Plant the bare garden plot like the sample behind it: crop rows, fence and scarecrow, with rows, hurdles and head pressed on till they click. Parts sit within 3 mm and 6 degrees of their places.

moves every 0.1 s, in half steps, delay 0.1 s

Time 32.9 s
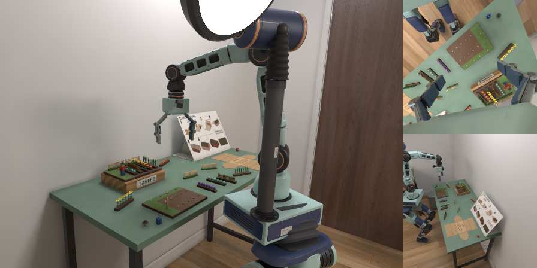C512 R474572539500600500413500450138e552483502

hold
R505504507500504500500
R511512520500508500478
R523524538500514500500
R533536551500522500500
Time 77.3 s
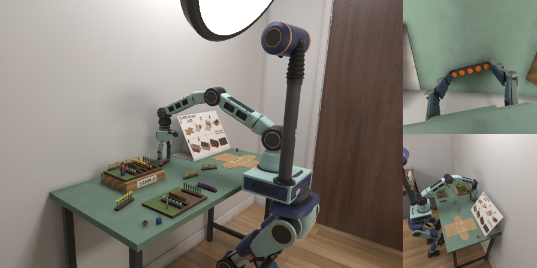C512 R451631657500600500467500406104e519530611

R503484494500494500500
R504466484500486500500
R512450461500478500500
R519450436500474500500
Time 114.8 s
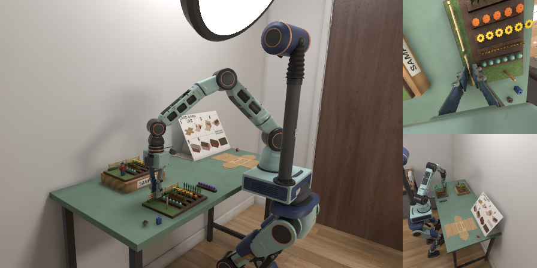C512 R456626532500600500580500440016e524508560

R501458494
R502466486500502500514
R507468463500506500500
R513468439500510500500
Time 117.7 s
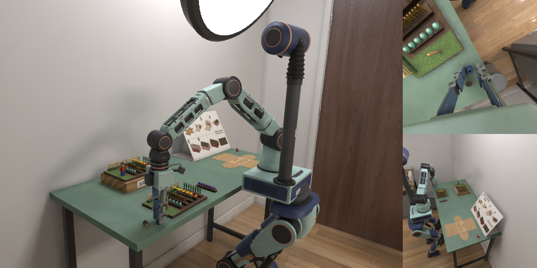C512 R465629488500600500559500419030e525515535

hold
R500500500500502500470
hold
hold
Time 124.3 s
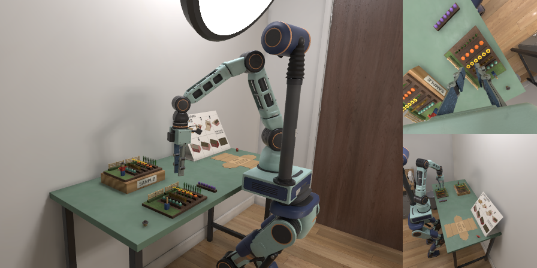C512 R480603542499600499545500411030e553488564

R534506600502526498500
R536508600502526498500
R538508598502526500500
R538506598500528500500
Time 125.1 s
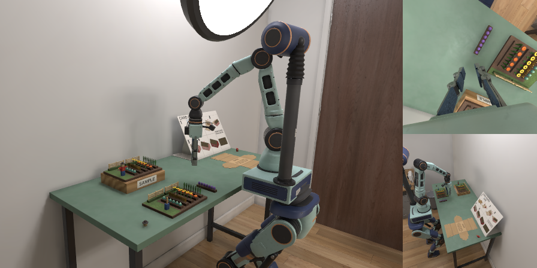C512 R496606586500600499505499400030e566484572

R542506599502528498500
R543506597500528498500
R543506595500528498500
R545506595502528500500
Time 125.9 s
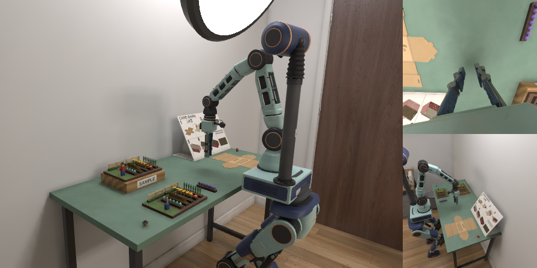C512 R514609630500600499462499408030e565485582

R547506598502530500500e479514533
R545504595502528500500e475516537
R545504593502528498500e480518542
R549504596502528498500e483522548
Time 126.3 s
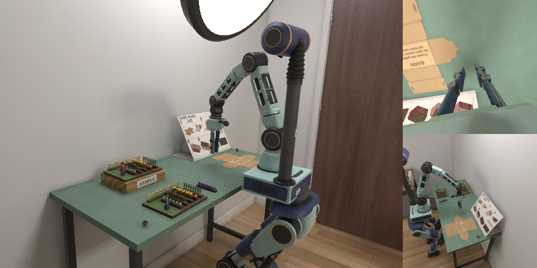C512 R524610651500600499442499418030e561488590

R549504596500528500500e482524552
R547504596500528500500
R547504594502528500500
R549504594502528500500
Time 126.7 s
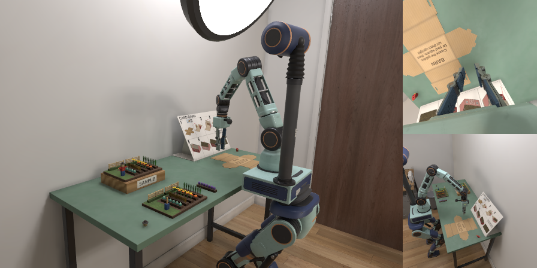C512 R535611672500600499426499433030e557493602

R551502596502528500500
R549504594502528500500
R548502592502528498500
R550502592502526498500
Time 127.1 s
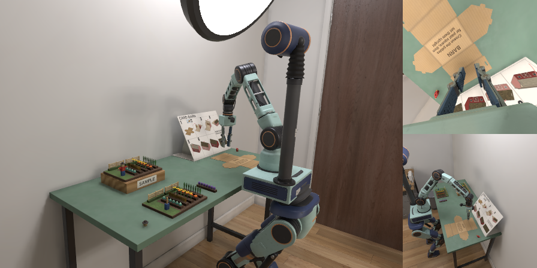C512 R546612693500600499413499450030e556502616

R551502594502526500500
R551502592502528500500
R551502594502528500500
R550504590502528500500
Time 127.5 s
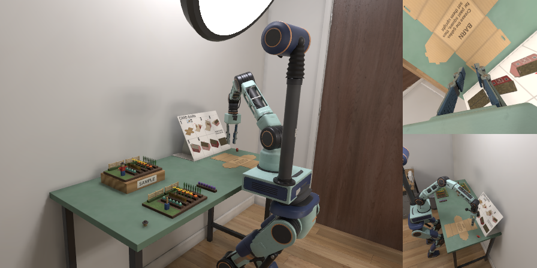C512 R557612714500600499405500470030e558514631

R547506583502526500500
R540506574502524500500
R528508557504520501500
R519510539504516501500
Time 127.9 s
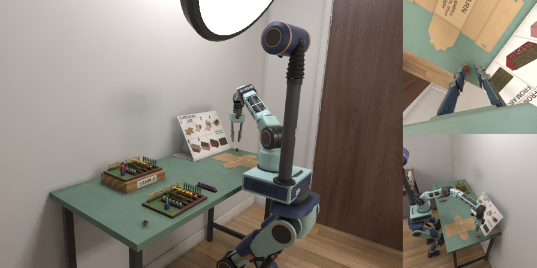C512 R567613732500600499401500489030e566531646

R509512520502510500500
R503518507
R500514502
R498510502
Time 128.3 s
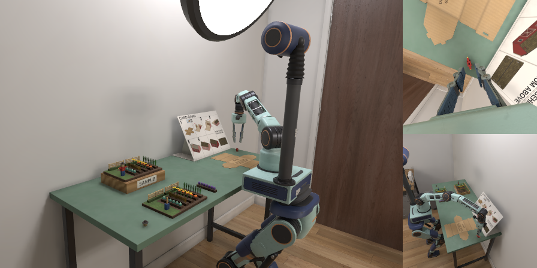C512 R569617738500600499400500497030e569538650

hold
hold
hold
R502518498
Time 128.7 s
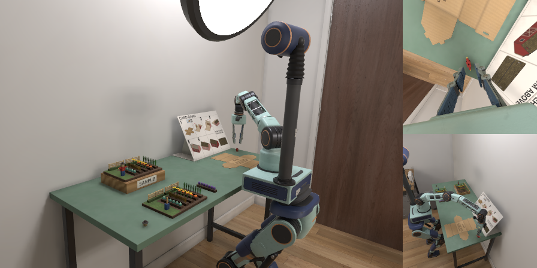C512 R569618738500600500400500497030e569538650

R503536496500502500500
R500546498
R500544500
R500536500
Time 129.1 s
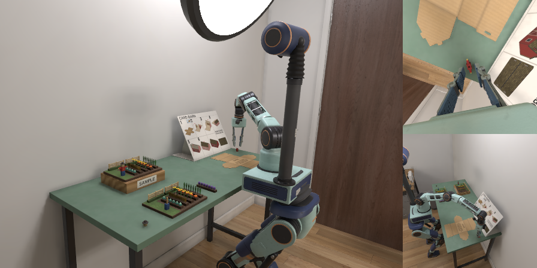C512 R569624737500600500400500498030e568540651

R500524500
R500514500
R500508500
R500504500
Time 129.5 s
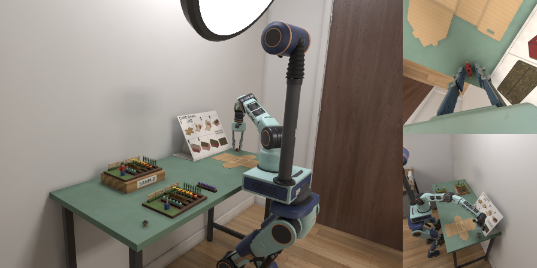C512 R569630737500600500400500498030e568542651

hold
R500500500500500500470
hold
hold
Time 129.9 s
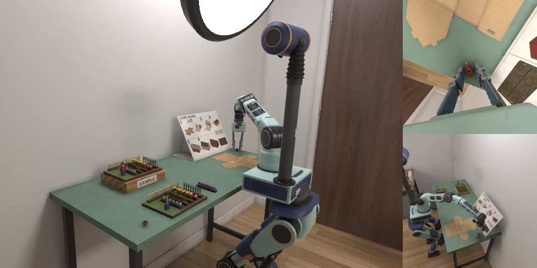C512 R569631737500600500400500498028e568542651

hold
hold
hold
hold
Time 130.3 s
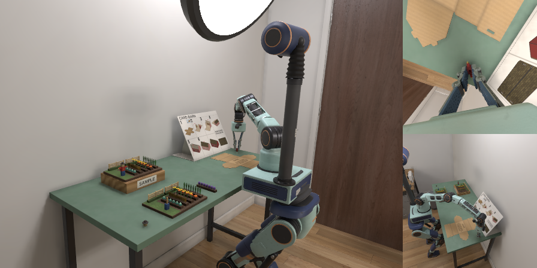C512 R569631737500600500400500498012e568542651

hold
R499478496500494500500
R494456487500488500500
R483446463500480500500e475438466
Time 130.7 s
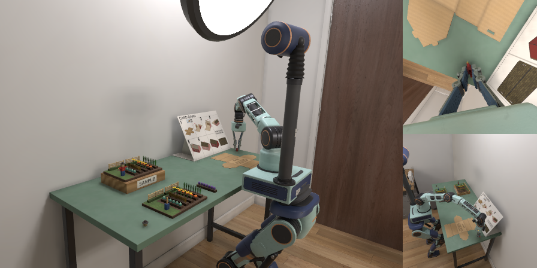C512 R569629737500600500400500496012e568541651

R472452441500472500500
R462458424500468498500
R458468411498468498500
R453476404498468500500
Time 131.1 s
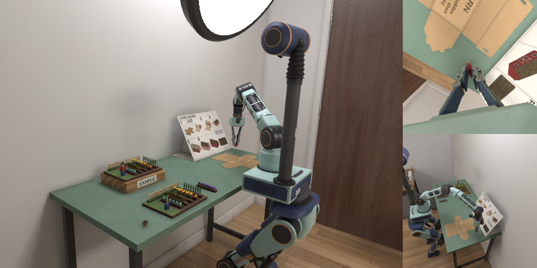C512 R564618725500600501403500477012e561523640

R451480404498470500500
R453484404496470499500
R453488404496472499500
R453492404498472500500
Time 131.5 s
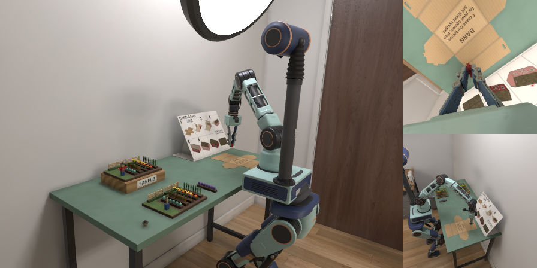C512 R554614704500600501411500455012e558507624

R453492404498472500500
R453492402498472500500
R453492404498472500500
R453494402498472500500
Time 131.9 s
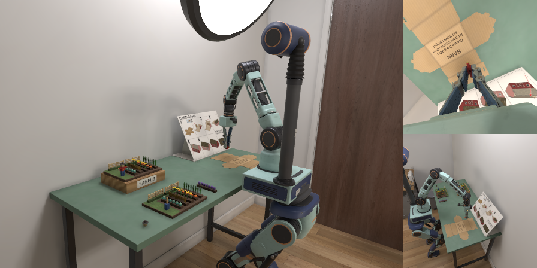C512 R544612683500600501423500437012e558496608

R453496404498472500500
R453496404498472500500
R453496404498470500500
R455498405498470500500
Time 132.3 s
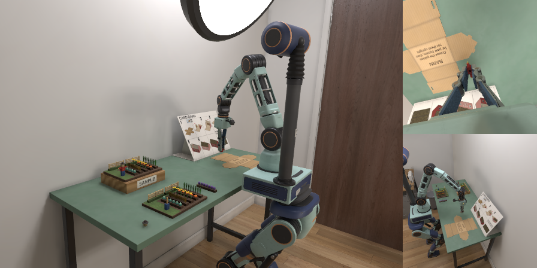C512 R533611661500600501438501421012e562489595

R453498404498472500500
R453498404498472500500
R453498402498470500500
R453500402498470500500
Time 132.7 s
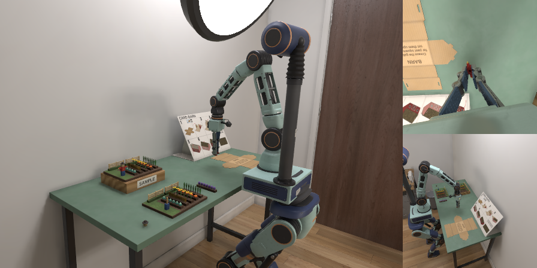C512 R523610640500600501457501409012e566485585

R453500402498470500500
R455500405498472502500
R455500405498472502500
R455500403498470500500
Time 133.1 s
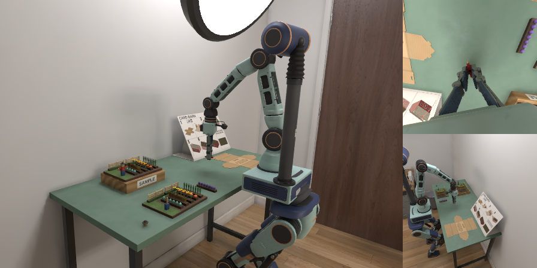C512 R514610618500600501479501402012e569484579

R455500403500470500500
R455500403498470502500
R456500401498472502500
R455500403498472500500
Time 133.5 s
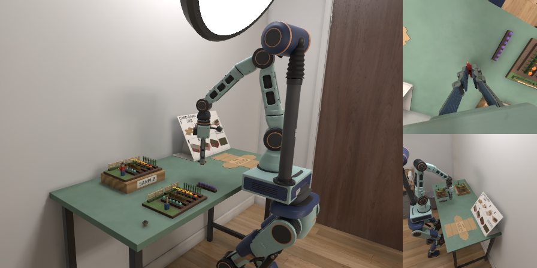C512 R504610597500600501502501400012e568483574

R455498403498472500500
R457498403498472500500
R458498401498470502500e473506476
R458498399498470502500e471508474
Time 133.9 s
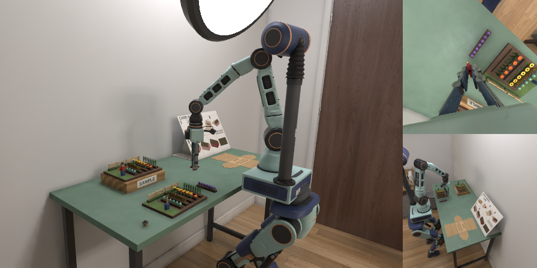C512 R495610575501600501523500403012e563485571

R460496399500472502500
R461496404500472500500
R460496401498472500500
R460496401498472500500
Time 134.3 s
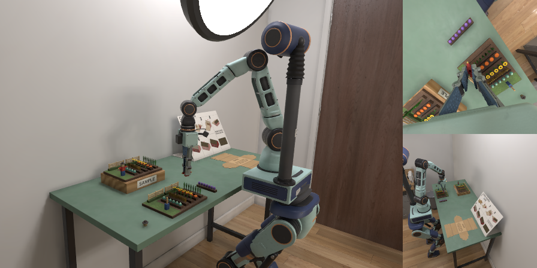C512 R486609553500600501544501410012e556487565

R462496400498472502500
R462498400500472502500
R462498402500472502500
R464500410498474502500
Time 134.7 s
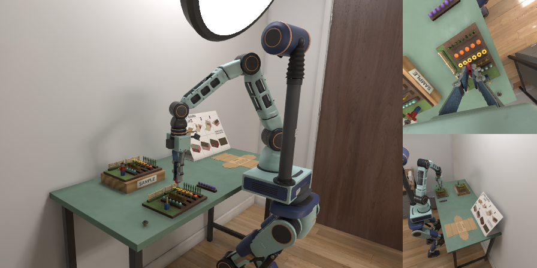C512 R477608530501600501563500422012e546492559

R471502421498474502500
R478506440498478500500
R484508457500482500500
R489514478500490502500
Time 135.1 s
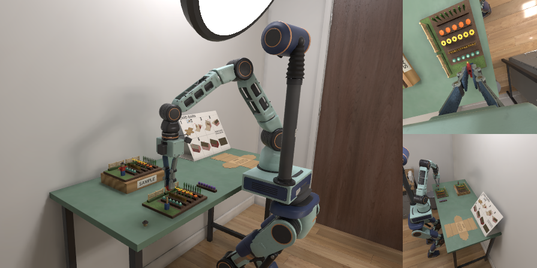C512 R471609513501600500576500435012e538498553

R497518492500496502500
R500516500
R500510502
hold
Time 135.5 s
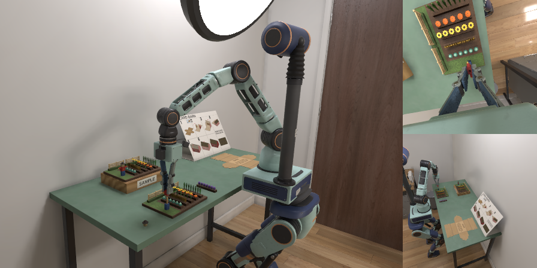C512 R470612510500600500580500439012e535500551

hold
hold
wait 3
R498504498498498500500
R498506498
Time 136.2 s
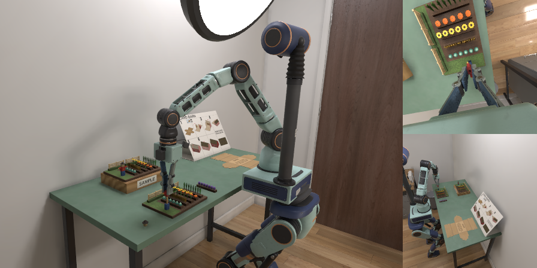C512 R470613510500600500580500439012e535500551

R500510500
R500512500
R500514500
R500512500
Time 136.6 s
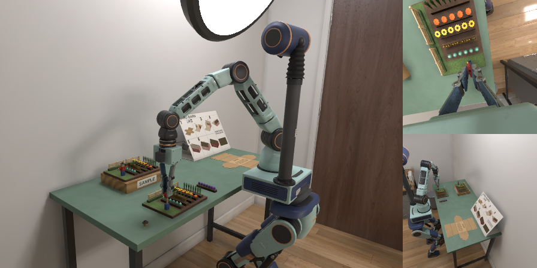C512 R470615510500600500580500440012e534501552

R500508500
hold
hold
hold
R500514500
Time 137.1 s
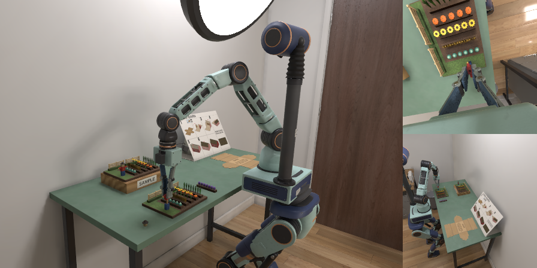C512 R470616510500600500580500440012e533501551

R500528500
R500528498
R500518498
R500508500
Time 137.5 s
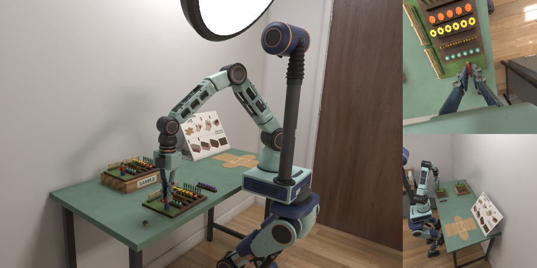C512 R470621510500600500580500440012e532503551

hold
hold
R500504500500500500510
hold
